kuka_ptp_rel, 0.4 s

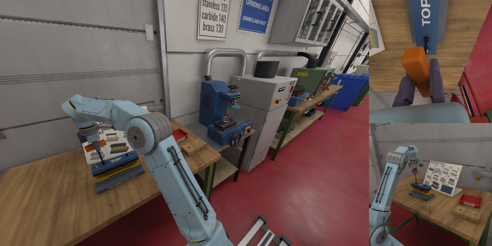R joints -9 33 26 64 -46 103 -103, 589 217 223, 1 0 -100, -97 -22 -1, 21. Torso joints 450. Base. Camera 16 134 585, 73 -49 -48, -56 -83 0

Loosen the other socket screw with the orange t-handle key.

PTP_REL {A1 -1.90, A2 -0.14, A3 -2.85, A4 -3.74, A5 -0.82, A6 4.80, A7 7.78}
GRIP(0.0)
